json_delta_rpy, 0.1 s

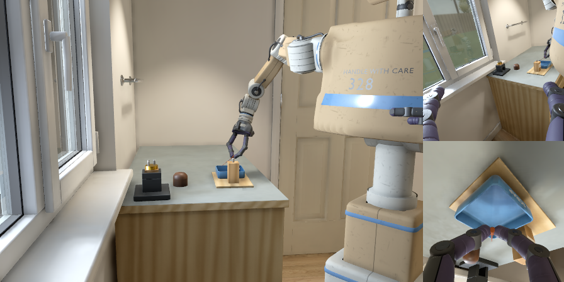R -64 -647 89, 45 4 -89, -8 100 0, 2, tips 0 -11 145, 0 8 146. L 269 106 322, 11 -99 -7, -98 -10 -18, 126, tips 0 75 146, 0 -74 147. Base. Camera 1037 348 389, -69 -71 -16, -72 70 0

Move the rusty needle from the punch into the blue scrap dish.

{"right": {"position": {"x": 0.1, "y": 0.3, "z": -2.8}, "rotation": {"roll": 0.0, "pitch": 0.0, "yaw": 0.2}, "grip": 0.00}}
